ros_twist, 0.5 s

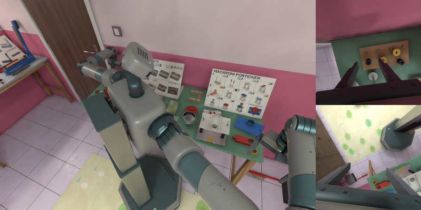R 347 -492 316, 0 0 -100, 0 100 0, 128. L 230 859 57, 0 0 -100, 55 -83 0, 71. Base. Camera -127 -495 987, 34 60 -73, 83 -56 -7

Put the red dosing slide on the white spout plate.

right_twist: {linear: {x: 0.045, y: 0.001, z: -0.069}, angular: {x: 0.17, y: -0.01, z: -0.33}}
right_gripper: {position: 0.128}
left_twist: {linear: {x: 0.000, y: 0.000, z: 0.000}, angular: {x: 0.00, y: 0.00, z: 0.00}}
left_gripper: {position: 0.071}
cmd_vel: {linear: {x: 0.000, y: 0.000}, angular: {z: 0.000}}
